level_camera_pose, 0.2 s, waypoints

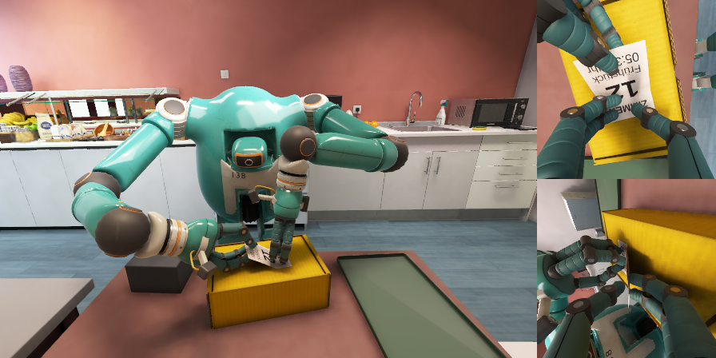R -51 291 434, 73 48 49, -50 86 -10, 4, tips 0 -11 146, 12 10 146, -12 10 146. L 15 311 450, -18 98 -7, 10 8 99, 14, tips 0 15 143, 12 -15 145, -12 -18 145. Base. Camera 1212, -1 31 95, 100 3 0
R487573358573548549450586490004t500500500i500500500m500500500 L504578363482598493510508599014t500500500i500500500m500500500 B500500500

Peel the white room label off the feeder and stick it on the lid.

R487572358573548549450586490017t500493500i500507501m500509501 L504579363483598494510507599012t500500501i500499500m500503500
